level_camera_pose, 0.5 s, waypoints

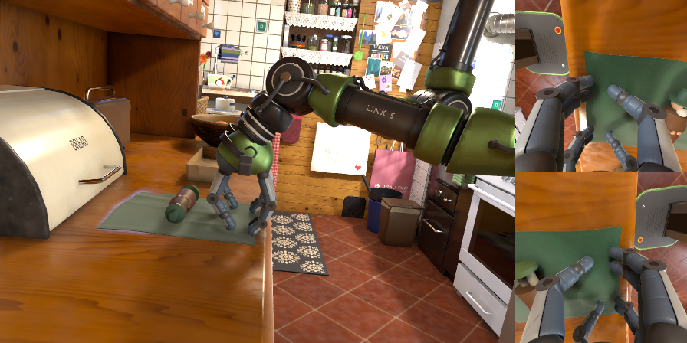R -4 236 717, 4 100 0, 100 -4 -6, 22, tips 0 -20 145, 12 19 147, -12 19 147. L -4 236 611, 4 100 0, -100 4 6, 19, tips 0 18 144, 12 -19 146, -12 -19 146. Base. Camera 253, 2 23 97, 100 -9 0
R499559429504600500600496494022t500500500i500500500m500500500 L499559403504600500400504506019t500500500i500500500m500500500 B500500500

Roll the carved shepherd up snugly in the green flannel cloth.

R498560429505600500600495494007t500508501i500491500m500491500 L498560403504600500400504506008t500495501i500508500m500507500
